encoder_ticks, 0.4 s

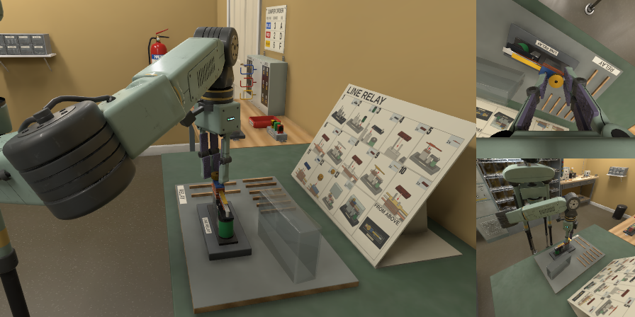R joints 39 104 -70 112 -69 102 -147, 621 141 980, 0 1 -100, -70 71 0, 30. Torso joints 618. Base. Camera 696 -510 1266, -5 93 -37, 100 5 1
2496,3232,1252,3325,1265,3210,377,30,618,0,0,2048

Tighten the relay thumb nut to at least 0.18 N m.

2490,3215,1262,3326,1254,3226,204,15,618,0,0,2048
